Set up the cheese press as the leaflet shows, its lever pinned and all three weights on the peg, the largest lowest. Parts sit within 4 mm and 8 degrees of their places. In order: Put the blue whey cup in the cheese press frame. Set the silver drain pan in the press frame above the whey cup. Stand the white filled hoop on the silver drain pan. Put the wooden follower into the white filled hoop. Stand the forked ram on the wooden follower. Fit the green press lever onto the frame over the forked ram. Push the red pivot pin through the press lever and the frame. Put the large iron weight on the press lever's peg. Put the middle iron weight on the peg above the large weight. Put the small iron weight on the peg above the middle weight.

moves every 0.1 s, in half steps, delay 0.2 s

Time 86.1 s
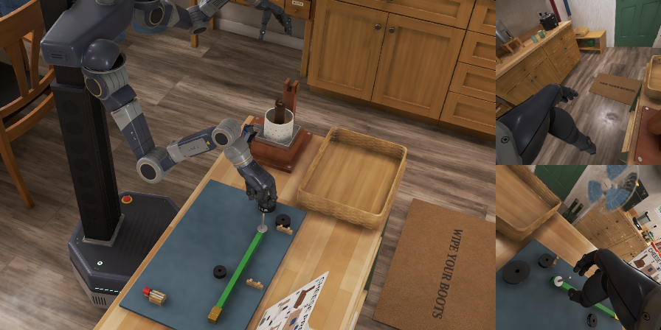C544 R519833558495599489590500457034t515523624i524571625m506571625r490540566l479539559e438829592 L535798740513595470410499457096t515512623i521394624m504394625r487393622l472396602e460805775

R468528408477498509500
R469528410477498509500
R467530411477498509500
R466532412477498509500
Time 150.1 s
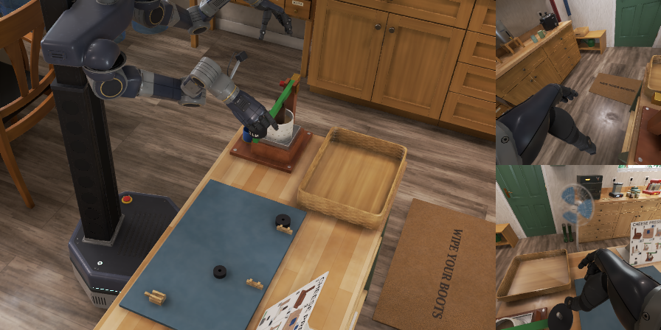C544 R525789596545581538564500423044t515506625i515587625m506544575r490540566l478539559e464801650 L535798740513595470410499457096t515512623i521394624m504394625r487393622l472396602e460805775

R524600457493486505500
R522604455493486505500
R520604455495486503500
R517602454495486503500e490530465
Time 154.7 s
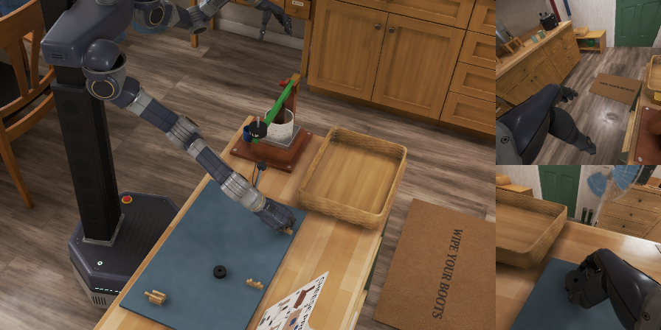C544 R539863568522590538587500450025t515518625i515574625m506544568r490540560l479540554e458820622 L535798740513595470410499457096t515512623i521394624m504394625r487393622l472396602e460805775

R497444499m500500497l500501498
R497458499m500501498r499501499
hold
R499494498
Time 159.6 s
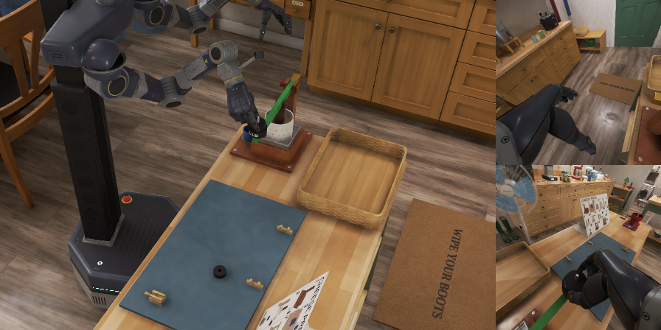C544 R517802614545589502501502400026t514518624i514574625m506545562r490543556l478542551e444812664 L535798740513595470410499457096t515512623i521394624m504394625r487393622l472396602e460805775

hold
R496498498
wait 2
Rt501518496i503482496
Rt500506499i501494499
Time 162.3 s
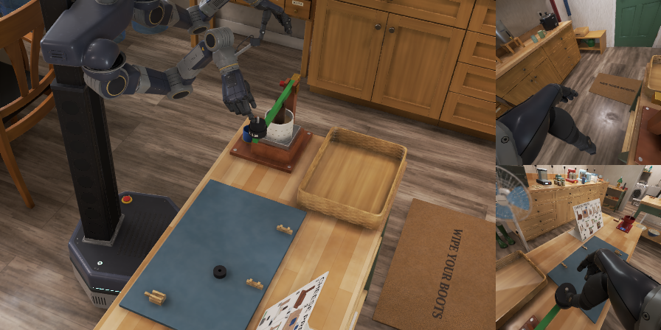C544 R513787608547588499494502400034t515513624i515581625m506544574r490540566l479539559e450804666 L535798740513595470410499457096t515512623i521394624m504394625r487393622l472396602e460805775

R491550416498528494500e502532472
R488566423498526494500
R487568426498524494500
R485568425497524495500
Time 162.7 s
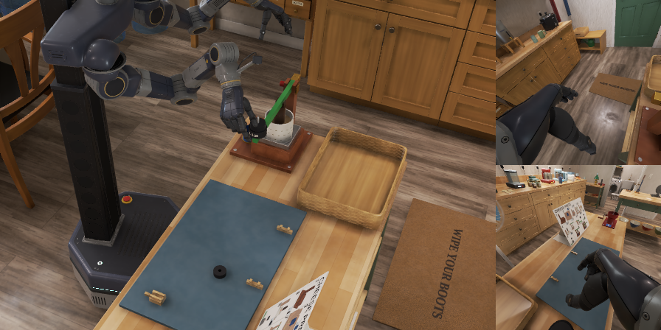C544 R512794589549586487472501404036t515511624i515582625m506544574r490540566l479539560e455805659 L535798740513595470410499457096t515512623i521394624m504394625r487393622l472396602e460805775

R485568425497526495500
R482566425497526495500
R480566426497524495500
R476566427497524495500e491524472
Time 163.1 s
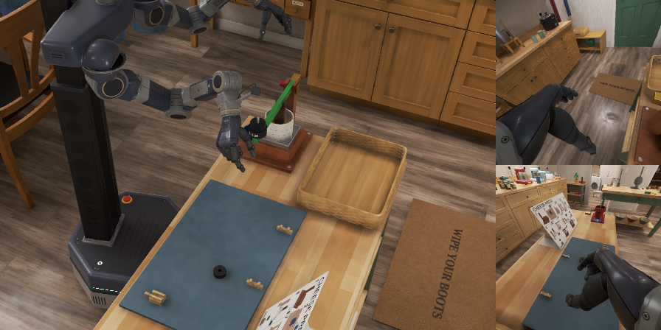C544 R509809572549584476455501411036t515511624i515582625m506544574r490540566l479539560e453815652 L535798740513595470410499457096t515512623i521394624m504394625r487393622l472396602e460805775

R474564428497524495500
R471564427497524495500
R471564427498524497500
R470564428498526497500
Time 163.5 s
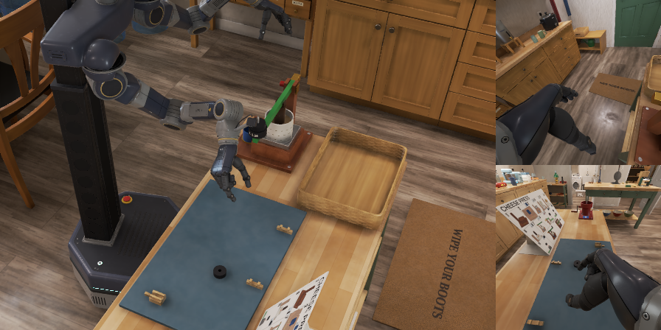C544 R504823556546581465439500421036t515511624i515582625m506544574r490540566l479539560e450821645 L535798740513595470410499457096t515512623i521394624m504394625r487393622l472396602e460805775

R468566430495526496500
R464566430495524496500
R462564431495524496500
R462562434496524498500
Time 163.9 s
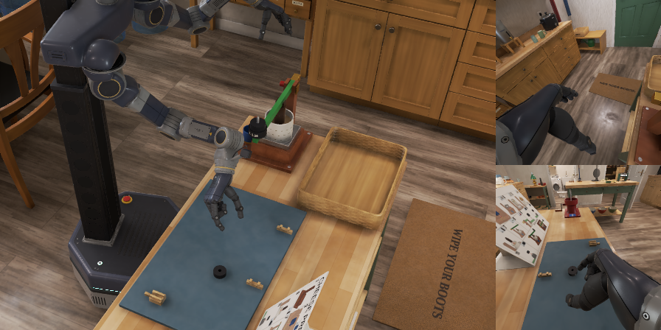C544 R497838540540579454425500434036t515511624i515582625m506544574r490540566l479539560e449825638 L535798740513595470410499457096t515512623i521394624m504394625r487393622l472396602e460805775

R464560437496522498500
R476552451498514497500e506498474
R487540468499508498500e507496483
R494522485
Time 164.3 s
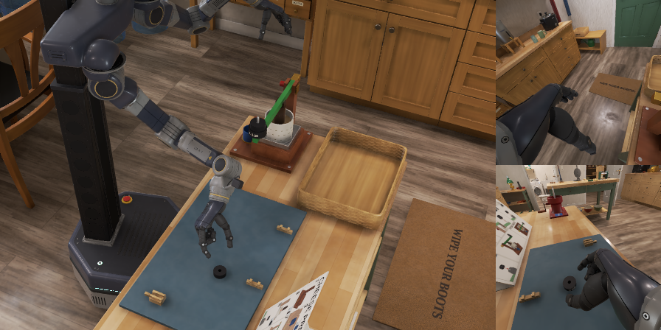C544 R489851526533577446415500448036t515511624i515582625m506544574r490540566l479539560e449827630 L535798740513595470410499457096t515512623i521394624m504394625r487393622l472396602e460805775

hold
hold
hold
hold
R504516492
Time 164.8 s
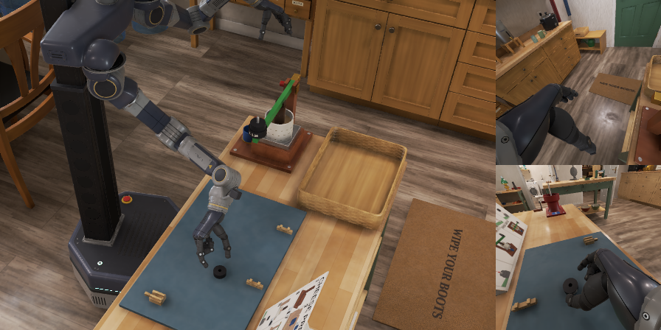C544 R489856523532577445414500449036t515511624i515582625m506544574r490540566l479539560e449827628 L535798740513595470410499457096t515512623i521394624m504394625r487393622l472396602e460805775

R510534486500502500500
R509538484
R507530485
R502516492
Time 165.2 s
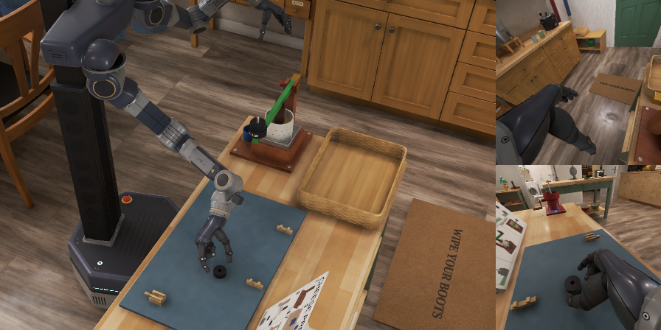C544 R490860521532577445413500450036t515511624i515582625m506544574r490540566l479539560e450827626 L535798740513595470410499457096t515512623i521394624m504394625r487393622l472396602e460805775

hold
hold
hold
R500500500
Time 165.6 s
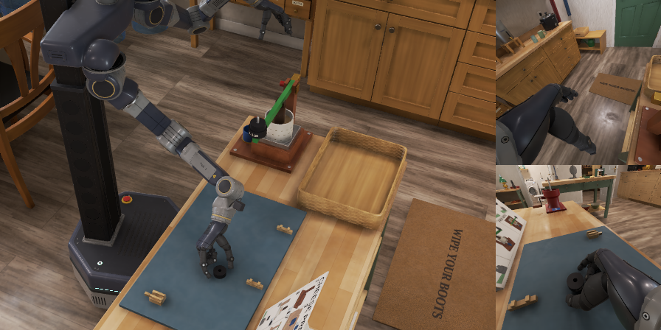C544 R491863519532577444413500450036t515511624i515582625m506544574r490540566l479539560e450827624 L535798740513595470410499457096t515512623i521394624m504394625r487393622l472396602e460805775

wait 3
Rt500505500i500495500
hold
Rt500505500i500495500
Rt500504500i500495500
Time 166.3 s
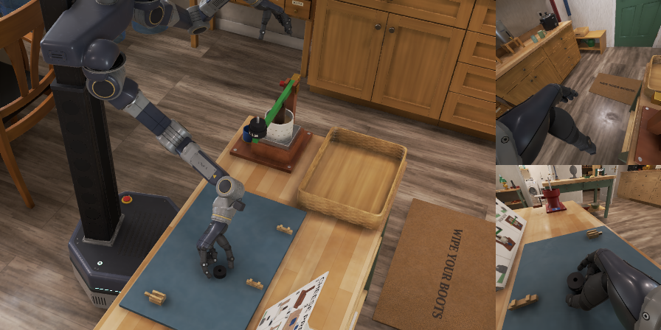C544 R491864519532577444413500450035t515512624i515581625m506544574r490540566l479539560e450827624 L535798740513595470410499457096t515512623i521394624m504394625r487393622l472396602e460805775

Rt500504500i500495500
Rt500504500i500495500
Rt500504500i500495500
Rt500504500i500495500
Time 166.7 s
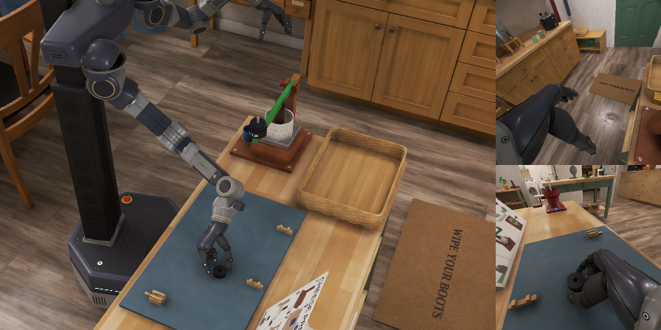C544 R491864519532577444413500450026t515518625i515574625m506544574r490540566l479539560e450827624 L535798740513595470410499457096t515512623i521394624m504394625r487393622l472396602e460805775

Rt500504500i500500499
Rt500501500i500498500
Rt500508498i501491498m500500499r500500498l500500499
Rt501515496i502482496m500500497r500500497l501500497
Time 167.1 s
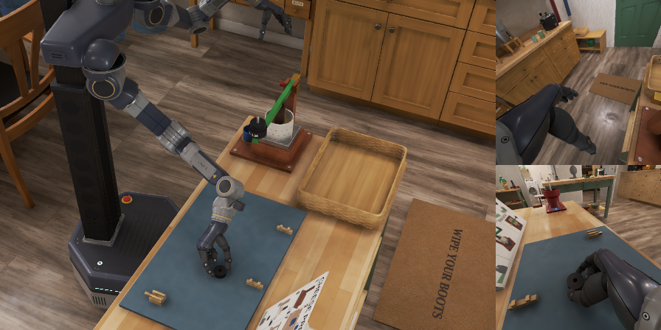C544 R491863519532577444413500450021t515522625i515571626m506543574r490540566l479539560e450827624 L535798740513595470410499457096t515512623i521394624m504394625r487393622l472396602e460805775

Rt501520495i503479494m500500497r500500497
Rm500500497r500500497l501501497
Ri502480494m500500497r500500497
Rm500500497r500500497l500500498
R497498499m500500497r500500497l500500498
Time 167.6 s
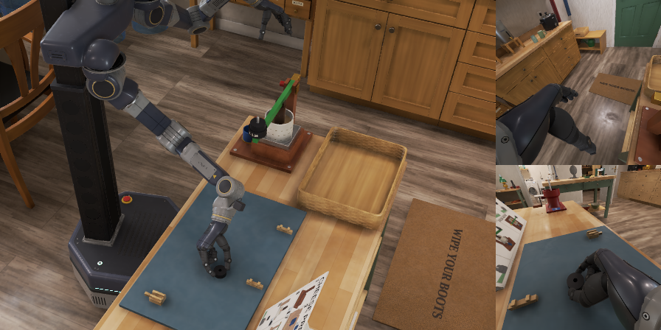C544 R491864519532577445413500450018t515523624i516569625m506544570r490540563l479539557e450827624 L535798740513595470410499457096t515512623i521394624m504394625r487393622l472396602e460805775

R497494499
R497480499t502520495m500500497r500501497l500501498
R497458499
R498446501m500500497l500501498
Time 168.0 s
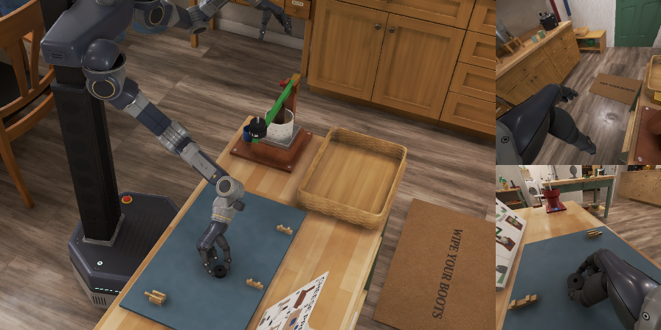C544 R491863519532577445413500450018t515523624i514569625m506544567r490540560l479540554e450827624 L535798740513595470410499457096t515512623i521394624m504394625r487393622l472396602e460805775

R498446501m500501498r499501498l500501498
R498460501
hold
R499496498r500502499
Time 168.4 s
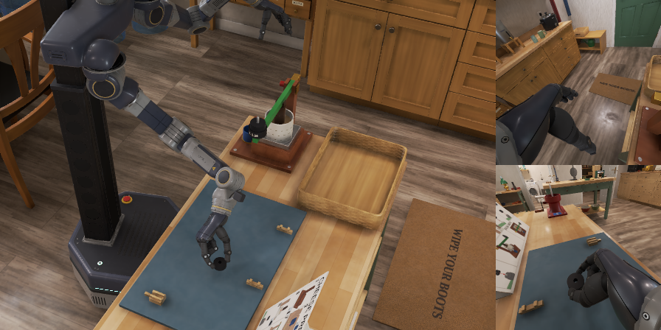C544 R491853519532577445413500450018t515523624i514569625m506544563r490541557l478541552e452825625 L535798740513595470410499457096t515512623i521394624m504394625r487393622l472396602e460805775

hold
hold
hold
R508482519499494498500
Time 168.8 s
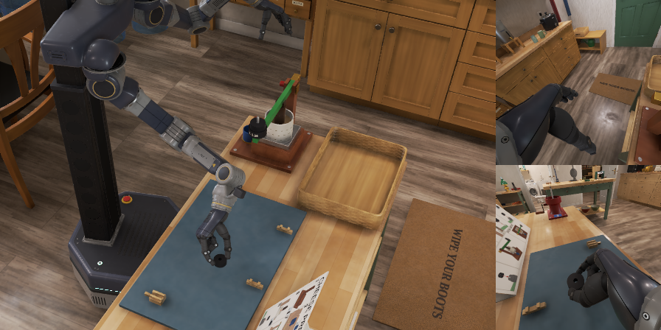C544 R491851519532577445413500450019t515523624i514569625m506545563r490543556l478542551e453824625 L535798739513595470410499457096t515512623i521394624m504394625r487393622l472396602e460805775

R519464541499486498500e496500532
R527452557500480500500
R533444565500478500500
R533438569500478500500
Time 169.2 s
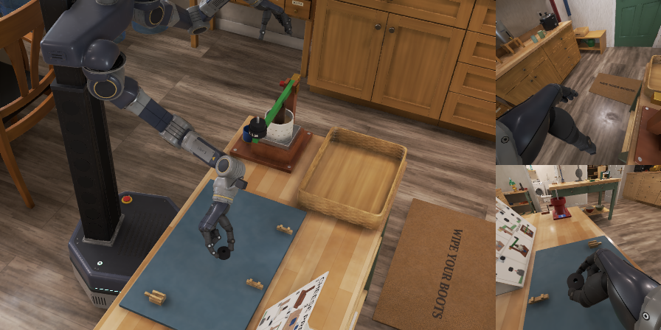C544 R494846525536576447417500444019t515523624i514569625m506545563r490543556l478542551e452825628 L535798739513595470410499457096t515512623i521394624m504394625r487393622l472396602e460805775

R532438570500476500500
R530438572500476500500
R529438573502476499500e496490537
R526438572502476499500e497486538
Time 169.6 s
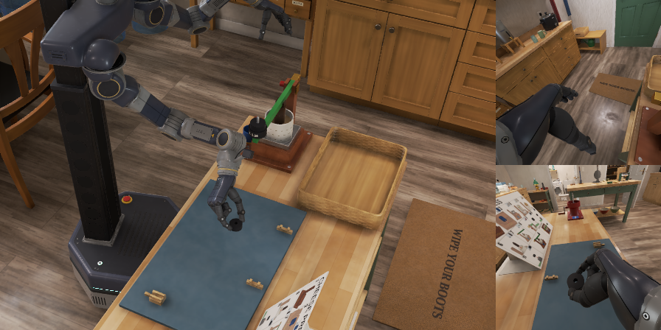C544 R502833541545576454428500430019t515523624i514569625m506545563r490543556l478542551e450825637 L535798740513595470410499457096t515512623i521394624m504394625r487393622l472396602e460805775

R526438572499476498500e498486536
R521438573499476498500
R520438574502476499500
R518438575502476499500
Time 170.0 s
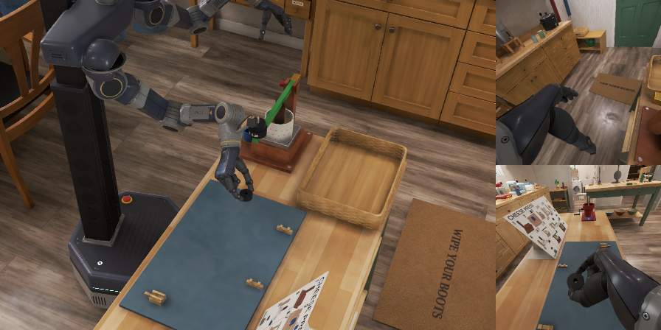C544 R509819558553576463442500418019t515523624i514569625m506545563r490543556l478542551e449822645 L535798740513595470410499457096t515512623i521394624m504394625r487393622l472396602e460805775

R515438575500476500500
R513438574500474500500
R510436574502474499500
R507436573502476499500
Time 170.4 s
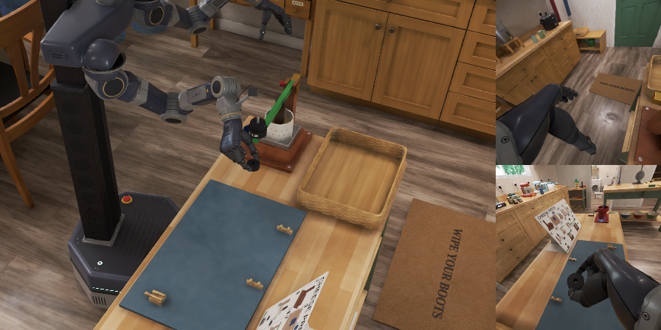C544 R514806575559576474458501409019t515523624i514569625m506545563r490543556l478542551e449819651 L535798740513595470410499457096t515512623i521394624m504394625r487393622l472396602e460805775

R507436573500476500500e503464537
R505438577500474500500
R502444579502474499500
R498464582502472499500
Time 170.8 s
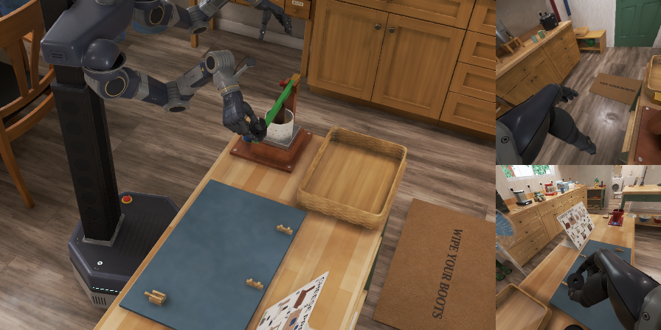C544 R516792592563576486477501403019t515523624i514569625m506545563r490543556l478542551e449813659 L535798740513595470410499457096t515512623i521394624m504394625r487393622l472396602e460805775

R497488583502472499500
R497514558500480500500
R498530528500490500500
R498524508502496499500
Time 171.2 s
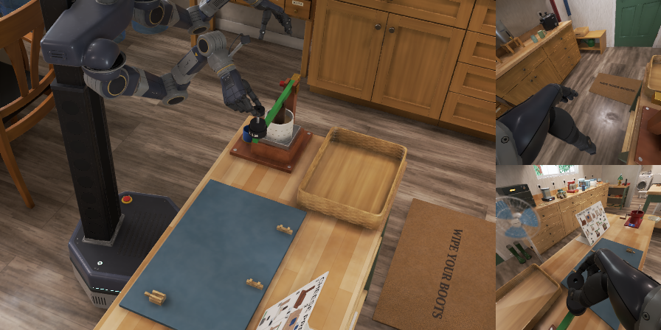C544 R516786611565576499497502400019t515523624i514569625m506545563r490543556l478542551e446809665 L535798740513595470410499457096t515512623i521394624m504394625r487393622l472396602e459805775

hold
R496500498t501520495
hold
hold
